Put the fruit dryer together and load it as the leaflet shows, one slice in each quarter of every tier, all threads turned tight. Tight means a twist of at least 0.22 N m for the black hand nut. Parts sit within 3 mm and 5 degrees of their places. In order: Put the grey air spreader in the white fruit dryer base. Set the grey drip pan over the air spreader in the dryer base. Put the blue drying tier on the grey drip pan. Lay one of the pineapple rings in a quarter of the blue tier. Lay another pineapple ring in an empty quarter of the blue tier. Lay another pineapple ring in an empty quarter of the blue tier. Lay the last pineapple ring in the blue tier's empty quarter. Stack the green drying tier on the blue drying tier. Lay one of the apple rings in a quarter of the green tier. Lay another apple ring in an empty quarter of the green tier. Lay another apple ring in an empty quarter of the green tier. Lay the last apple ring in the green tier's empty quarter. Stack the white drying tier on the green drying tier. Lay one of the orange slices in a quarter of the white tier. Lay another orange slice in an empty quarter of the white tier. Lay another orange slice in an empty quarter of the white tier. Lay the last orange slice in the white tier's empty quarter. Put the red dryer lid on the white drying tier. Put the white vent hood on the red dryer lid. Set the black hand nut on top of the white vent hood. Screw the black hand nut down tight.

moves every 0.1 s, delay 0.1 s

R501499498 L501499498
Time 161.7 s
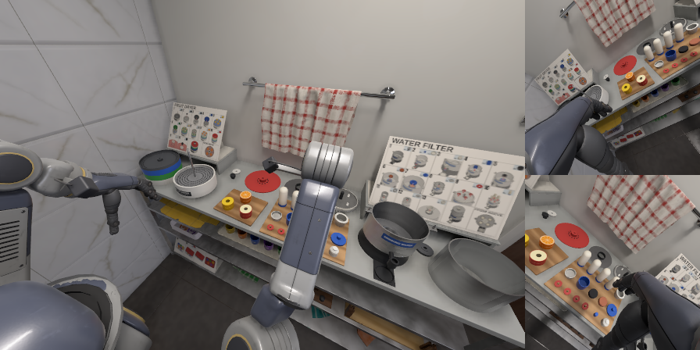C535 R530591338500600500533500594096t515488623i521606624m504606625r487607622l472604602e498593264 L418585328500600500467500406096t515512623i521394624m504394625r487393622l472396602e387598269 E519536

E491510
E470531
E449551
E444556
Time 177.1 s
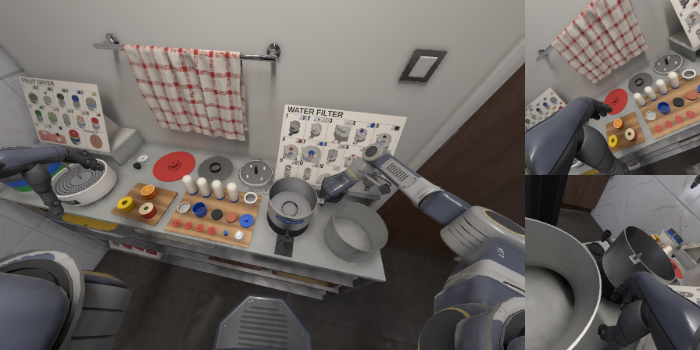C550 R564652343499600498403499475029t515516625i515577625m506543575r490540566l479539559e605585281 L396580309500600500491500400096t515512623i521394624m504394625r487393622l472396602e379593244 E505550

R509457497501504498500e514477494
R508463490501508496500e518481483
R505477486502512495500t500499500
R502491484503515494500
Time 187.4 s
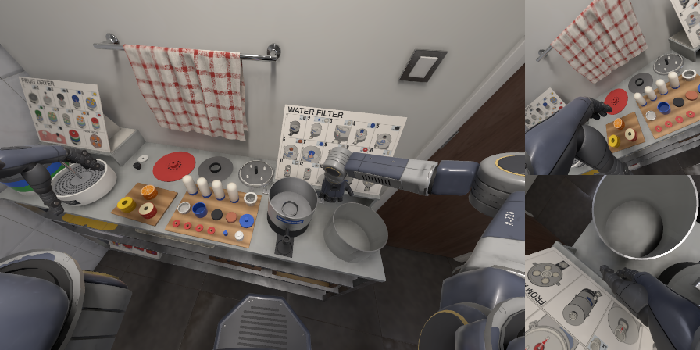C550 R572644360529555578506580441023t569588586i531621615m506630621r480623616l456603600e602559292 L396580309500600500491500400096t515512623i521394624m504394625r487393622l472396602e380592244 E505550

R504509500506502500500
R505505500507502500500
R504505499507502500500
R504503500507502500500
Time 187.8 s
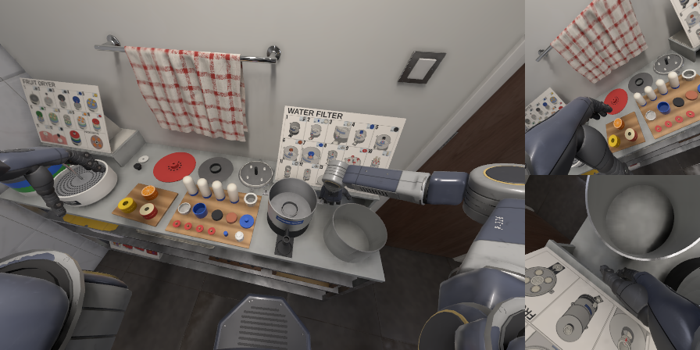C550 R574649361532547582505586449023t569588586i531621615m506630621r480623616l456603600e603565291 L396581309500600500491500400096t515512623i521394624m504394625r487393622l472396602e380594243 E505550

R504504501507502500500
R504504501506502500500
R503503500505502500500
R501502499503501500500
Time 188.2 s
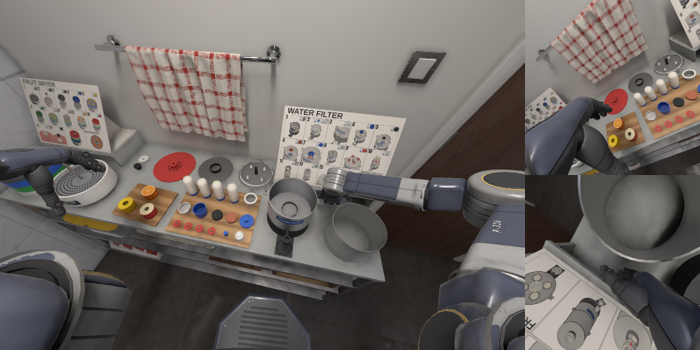C550 R576651362535538586503591458023t569588586i531621615m506630621r480623616l456603600e604568289 L396581309500600500491500400096t515512623i521394624m504394625r487393622l472396602e380594243 E505550

hold
hold
hold
R502499500502501500500
R502500501503502501500
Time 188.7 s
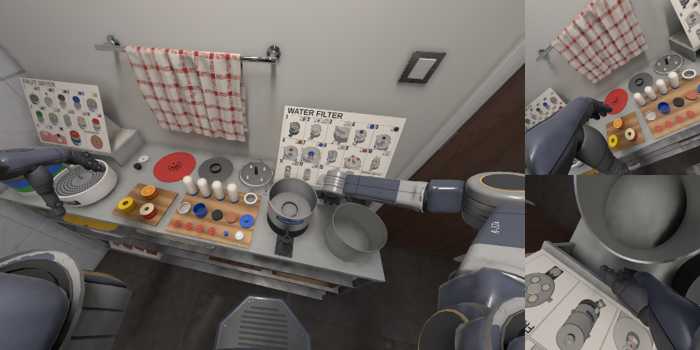C550 R575651362535538586503591459023t569588586i531621615m506630621r480623616l456603600e604568289 L396581309500600500491500400096t515512623i521394624m504394625r487393622l472396602e380594243 E505550

R502500500503502501500
R502500500503501501500
R502502500502501501500
R502504500502501501500
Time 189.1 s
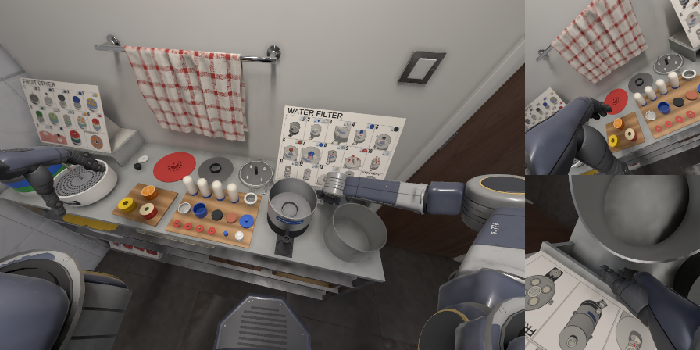C550 R576651362536534587501593463023t569588586i531621615m506630621r480623616l456603600e604570289 L396581309500600500491500400096t515512623i521394624m504394625r487393622l472396602e380594243 E505550

R501503499
R501502499500500500500
R500502499497500500500m499504498
R499502498494500501500m499505497
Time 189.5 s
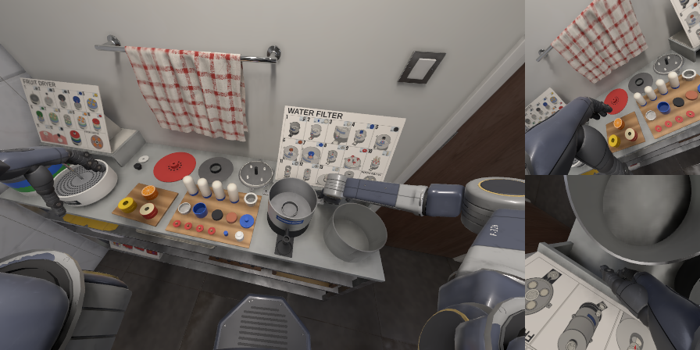C550 R576652363537534586500593463021t569588586i531621615m506626623r480623616l456603600e604570289 L396581309500600500491500400096t515512623i521394624m504394625r487393622l472396602e380594244 E505550

R498502497492500502500m499506496
R497502497492500502500m499507496
R498501498492500502500m500503499
R498501498492500503500m500499501
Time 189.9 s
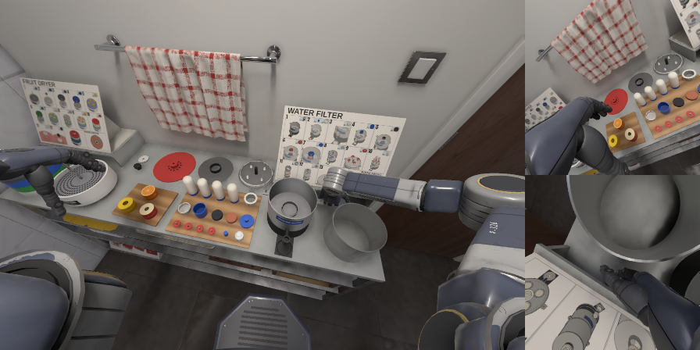C550 R575653362536544582498589454023t569588586i531621615m505631620r480623616l456603600e603569290 L396581309500600500491500400096t515512623i521394624m504394625r487393622l472396602e380594243 E505550

R497501498491500503500
R498501497491500502500
R498502498492500502500
R498502499492500502500
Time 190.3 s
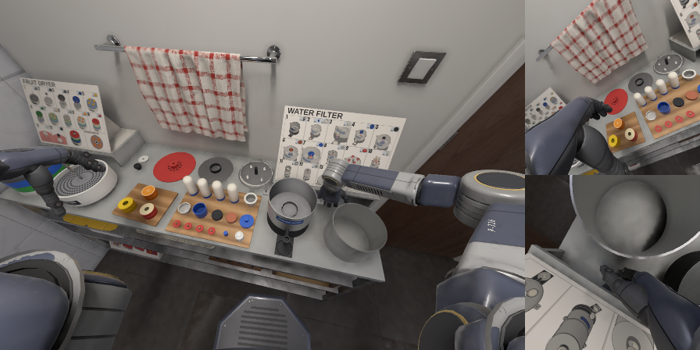C550 R574655361534556576495582443023t569588586i531621615m505631621r480623616l456603600e602569291 L396581309500600500491500400096t515512623i521394624m504394625r487393622l472396602e380594243 E505550

R498502499492501502500e493500506
R498502500492501503500
R498503500492501503500
R499504499491501503500
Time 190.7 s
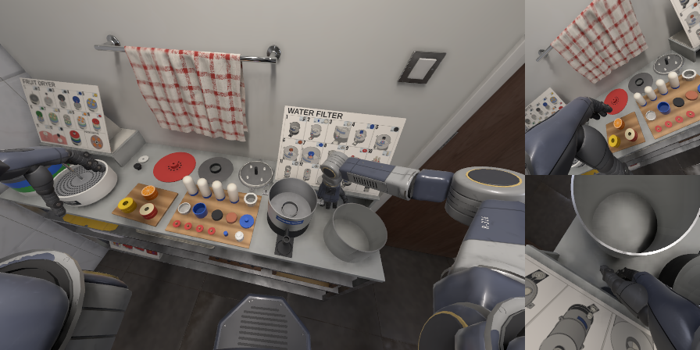C550 R573656360532567567490573432023t569588586i531621615m505631621r480623616l456603600e599570294 L396581309500600500491500400096t515512623i521394624m504394625r487393622l472396602e380594243 E505550

R499503499491501502500
R498503499492500502500
R498504498492500502500
R498504497492500502500
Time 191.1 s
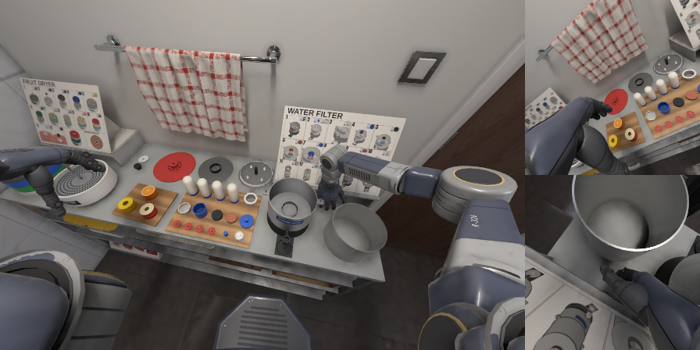C550 R572658360530575558488564424023t569588586i531621615m505631621r480623616l456603600e596572296 L396581309500600500491500400096t515512623i521394624m504394625r487393622l472396602e380594243 E505550

R498504496492500502500
R498504496492500502500
R498504495491499502500e488503507
R498504495491499502500
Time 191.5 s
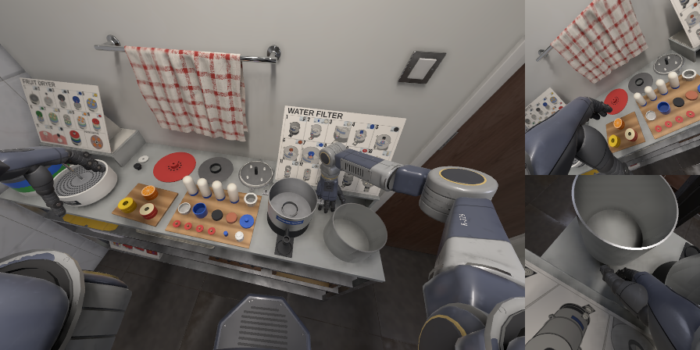C550 R571661359528583548486553416023t569588586i531621615m505631621r480623616l456603600e592574298 L396581309500600500491500400096t515512623i521394624m504394625r487393622l472396602e380594243 E505550

R498503496493499502500
R498503496494500502500
R499502497
R500500498
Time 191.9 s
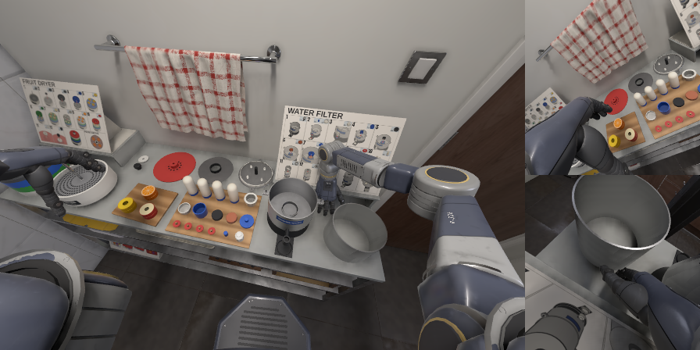C550 R569663357525589538485542410023t569588586i531621615m505631621r480623616l456603600e588576300 L396581309500600500491500400096t515512623i521394624m504394625r487393622l472396602e380594243 E505550

hold
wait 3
R501500499
R502500500
hold
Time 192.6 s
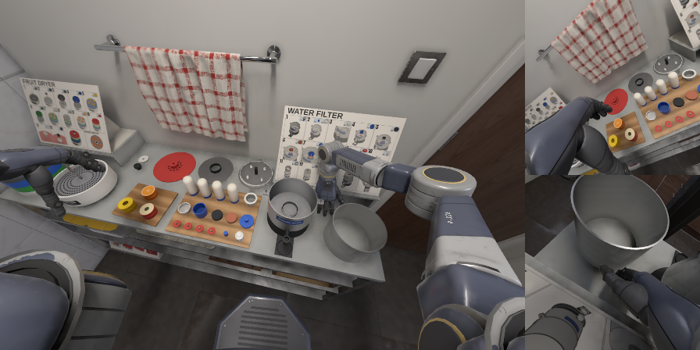C550 R569663356525589537485542410023t569588586i531621615m505631621r480623616l456603600e587576300 L396581309500600500491500400096t515512623i521394624m504394625r487393622l472396602e380594243 E505550

hold
hold
R501496500504499500500
R501492501508498500500
R502489501510498500500
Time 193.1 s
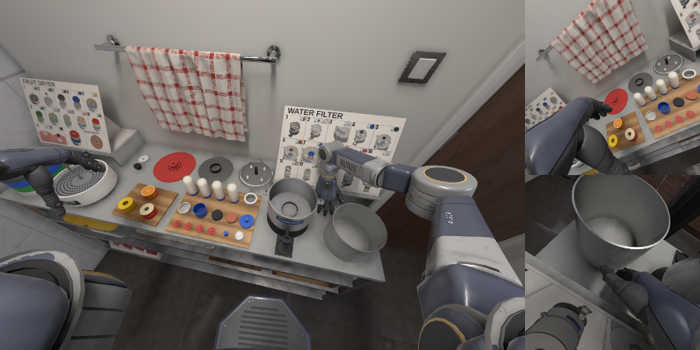C550 R570662357524588541486545412023t569588586i531621615m505631621r480623616l456603600e590575299 L396581309500600500491500400096t515512623i521394624m504394625r487393622l472396602e380594243 E505550

R503488501511498499500
R503489501512499498500e515488492
R503490502512500498500e513489492
R504491502513501497500e511491493
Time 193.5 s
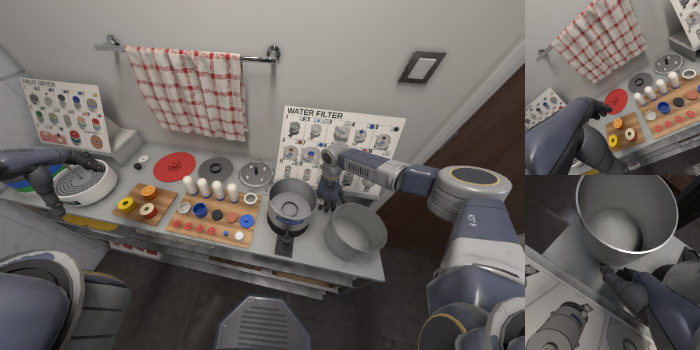C550 R570657359525580554489558419023t569588586i531621615m505631621r480623616l456603600e596571296 L396581309500600500491500400096t515512623i521394624m504394625r487393622l472396602e380594243 E505550

R504493502513501496500e509492494
R504494502513501496500e508495494
R504494502513501496500e507494495
R504494501513500497500
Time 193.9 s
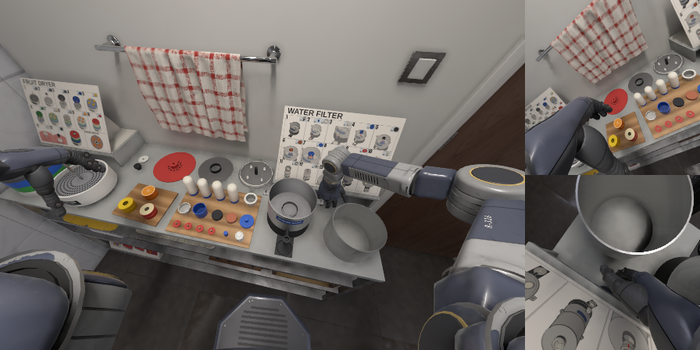C550 R572654361530566569492573432023t569588586i531621615m505631621r480623616l456603600e600568293 L396581309500600500491500400096t515512623i521394624m504394625r487393622l472396602e380594243 E505550

R503495500512500497500
R503496500512501497500
R503497500512501497500
R503498499512500497500
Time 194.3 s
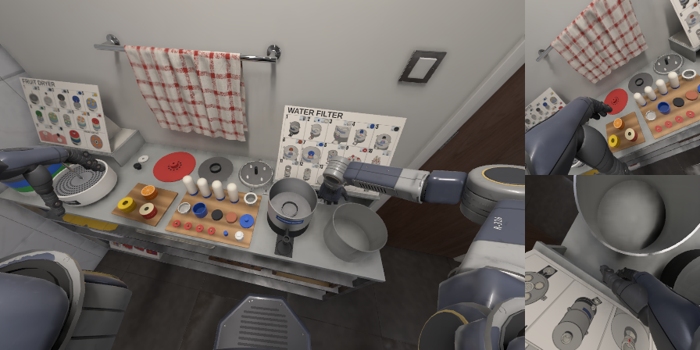C550 R573651362533551580495585448023t569588586i531621615m505631621r480623616l456603600e603566291 L396581309500600500491500400096t515512623i521394624m504394625r487393622l472396602e380593243 E505550

R503498498512500498500
R503499498511500498500
R503499499510500498500
R503499499509500499500
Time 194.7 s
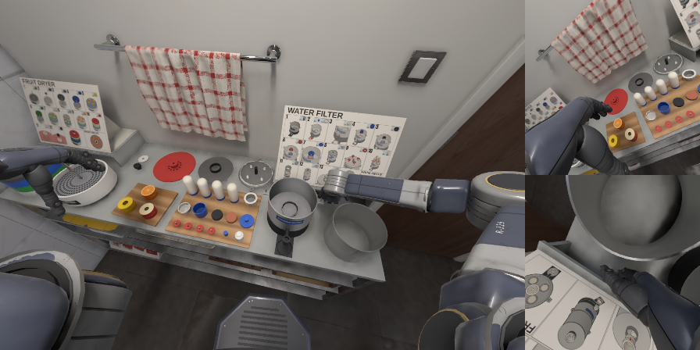C550 R575649362535534587499593464023t569588586i531621615m505631621r480623616l456603600e605568289 L396581309500600500491500400096t515512623i521394624m504394625r487393622l472396602e380593243 E505550

R503499498508500499500
R503499498508500499500
R503500498507500499500
R503501498507500499500
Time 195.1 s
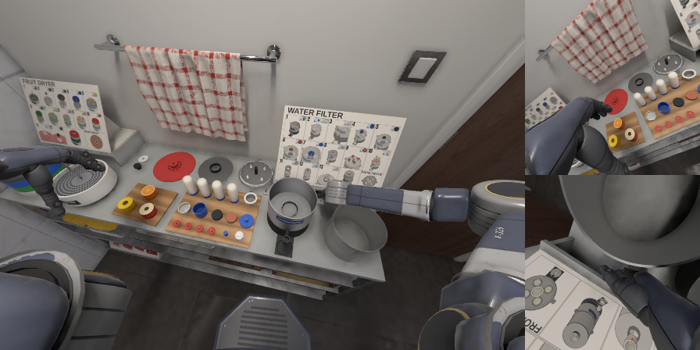C550 R576649362536522591500597476023t569588586i531621615m505631621r480623616l456603600e607571286 L396581309500600500491500400096t515512623i521394624m504394625r487393622l472396602e380593243 E505550

R503500499507500500500
R503500499506501500500
R503500500505501500500
R503500501505501500500
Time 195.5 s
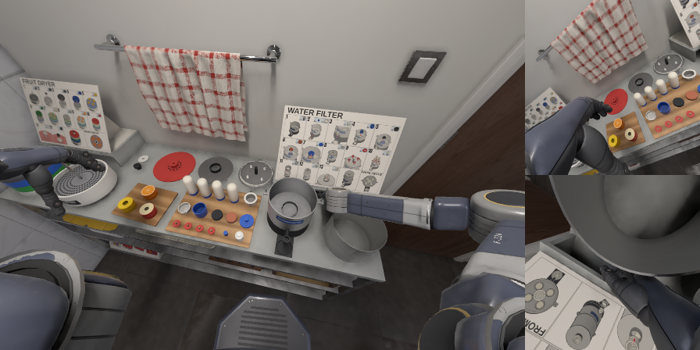C550 R577649362537513592501599486023t569588586i531621615m505631621r480623616l456603600e608574284 L396581309500600500491500400096t515512623i521394624m504394625r487393622l472396602e380593243 E505550

R503500501505501500500
R503501500502501501500
R502502500
R501502500499501501500
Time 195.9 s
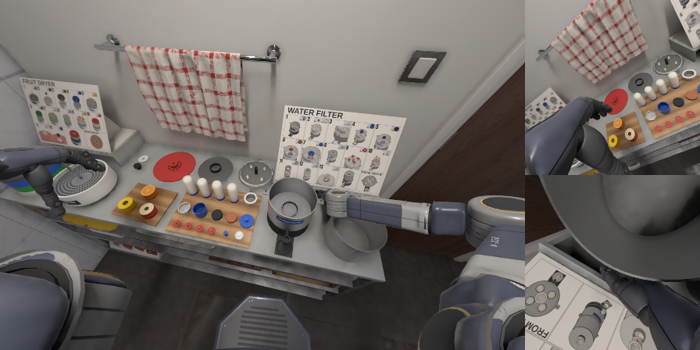C550 R578649363538508592500600492023t569588586i531621615m505631621r480623616l456603600e608577283 L396581309500600500491500400096t515512623i521394624m504394625r487393622l472396602e380593243 E505550

R501502500
R501502500499500501500
R501503500498500502500
Rm500502499
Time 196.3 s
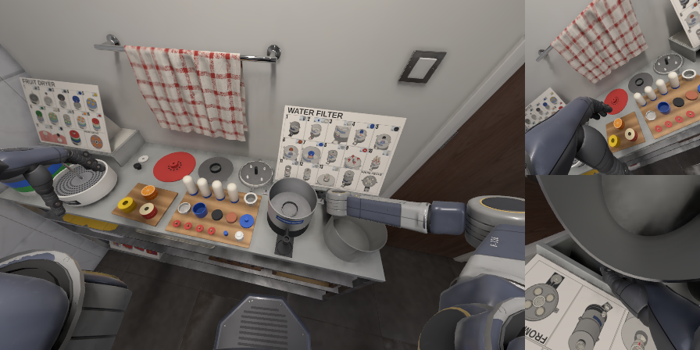C550 R578650363539509592499600490022t569588586i531621615m505629622r480623616l456603600e608577283 L396581309500600500491500400096t515512623i521394624m504394625r487393622l472396602e380593243 E505550

hold
Rm500504498
Rm500505497
Rm500506497
R498500499499498501500e499496502
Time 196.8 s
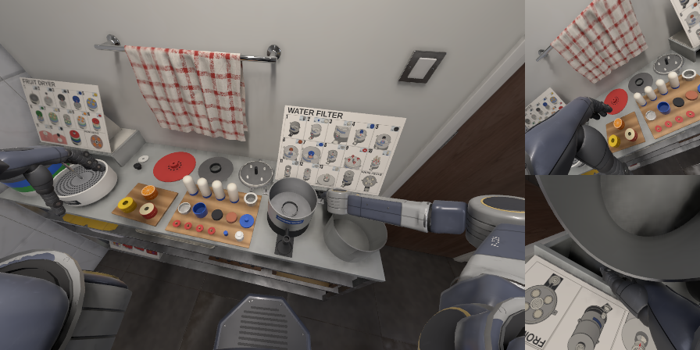C550 R579650363538511592497599489021t569588586i531621615m506627623r480623616l456603600e608577283 L396581309500600500491500400096t515512623i521394624m504394625r487393622l472396602e380593244 E505550

R495500499498497503500m499507496e501493501
R493500498497496504500
R493500498497496504500
R492501498496496504500m499507496
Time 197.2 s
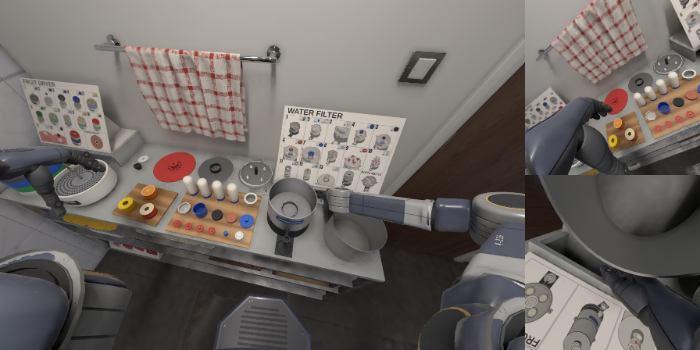C550 R576651363533516593493599485022t569588586i531621615m506628622r480623616l456603600e609574283 L396581309500600500491500400096t515512623i521394624m504394625r487393622l472396602e380594243 E505550

R493501499496496504500
R493501499495496503500
R492501498495497503500m498507496
R492501498495497503500m498508495
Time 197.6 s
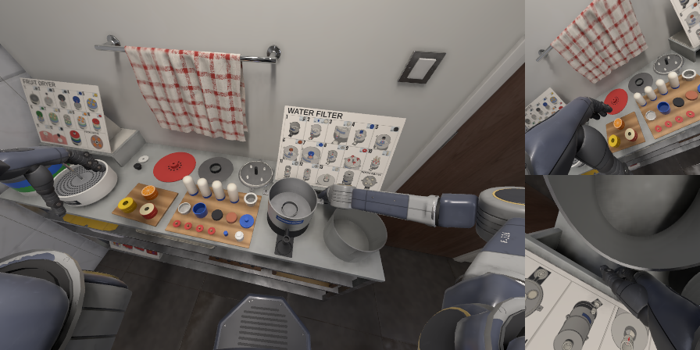C550 R573651363528523593490597479022t569588586i531621615m506628622r480623616l456603600e609571284 L396581309500600500491500400096t515512623i521394624m504394625r487393622l472396602e380594243 E505550

R493502498494498503500
R495502499493499503500
R495502499492499502500m498509495
R497502499490499501500m499509494
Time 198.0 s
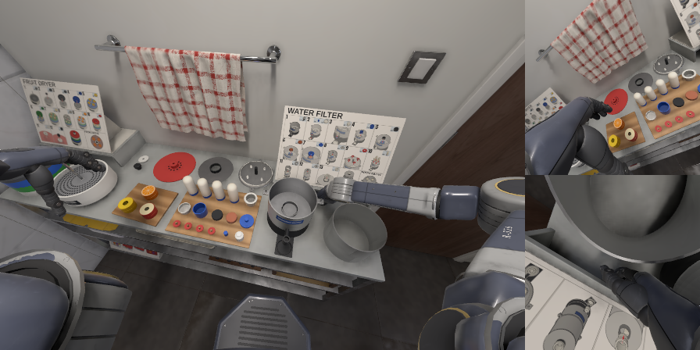C550 R570652363524533591487594469022t569588586i531621615m505628622r480623616l456603600e608567286 L396581309500600500491500400096t515512623i521394624m504394625r487393622l472396602e380594243 E505550

R499502499489500501500
R500503499489501500500m500509494
R500503499488501500500m500509495
R500504498488501500500
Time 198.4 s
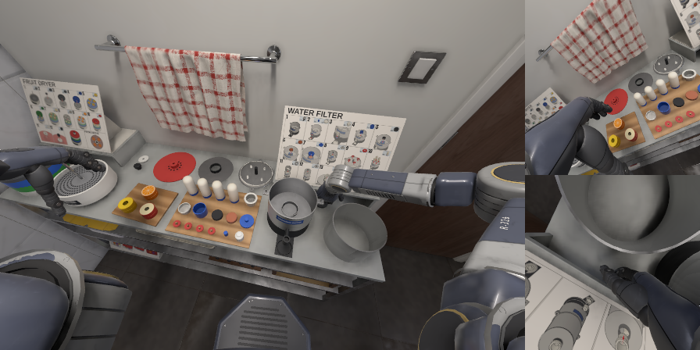C550 R570653363525547585486588455023t569588586i531621615m504630621r480623616l456603600e605563290 L396581309500600500491500400096t515512623i521394624m504394625r487393622l472396602e380594243 E505550

R500504498488501500500m501508495
R501504497488500500500
R501505496488499499500
R502505495489499499500m501504497e490502509
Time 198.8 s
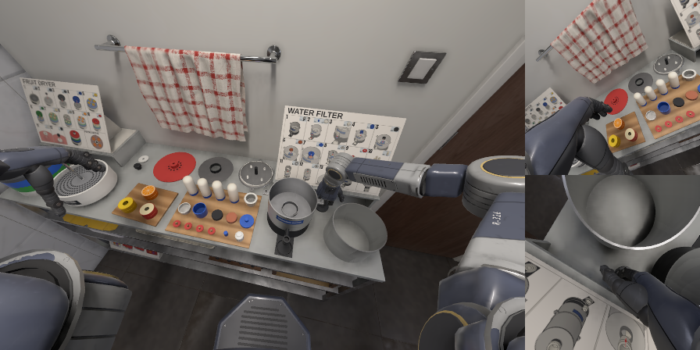C550 R570654362525562574485578439024t569588586i531621615m504633619r480623616l456603600e601562293 L396581309500600500491500400096t515512623i521394624m504394625r487393622l472396602e380594243 E505550

R502505494489499500500m502503498
R502505493488499500500
R501505493489498500500m501502499
R501504494491498500500m500501500
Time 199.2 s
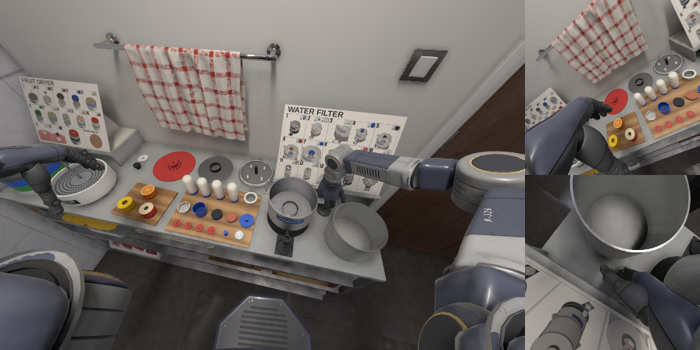C550 R570656360523575562486566426025t569588586i531621615m506634618r480623616l456603600e598562295 L396580309500600500491500400096t515512623i521394624m504394625r487393622l472396602e380592244 E505550

R501503495493499499500m500500501
R501502497m500499501
R501501498499500500500m500498501
hold
